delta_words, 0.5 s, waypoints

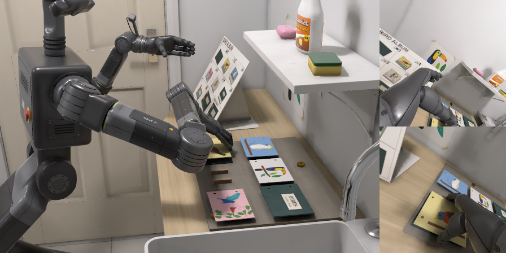R 35 746 1550, -10 99 10, 99 9 5, 96, tips -1 6 125, 21 121 115, 4 122 116, -13 123 112, -28 116 93. L -55 462 1750, 57 18 -80, -82 9 -56, 96, tips 15 12 123, 21 -106 124, 4 -106 125, -13 -107 122, -28 -104 102. Base. Camera 1560, -1 40 92, 100 3 0

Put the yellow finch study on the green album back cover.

R right 1 down 3 near 2 close 10t500509501i500498501m500498501r500498501l499501500 L right 0
